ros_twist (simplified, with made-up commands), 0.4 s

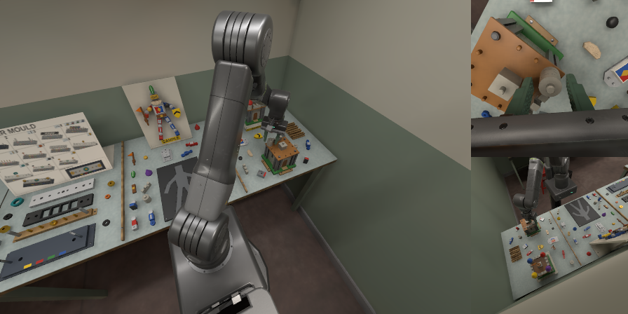R 383 -429 144, 1 0 -100, 71 70 0, 44. Base. Camera -98 -33 743, 58 -25 -77, -39 -92 0

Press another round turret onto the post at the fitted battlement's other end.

twist: {linear: {x: -0.002, y: 0.083, z: 0.125}, angular: {x: 0.00, y: 0.00, z: 0.24}}
gripper: {position: 0.044}
cmd_vel: {linear: {x: 0.000, y: 0.000}, angular: {z: 0.000}}
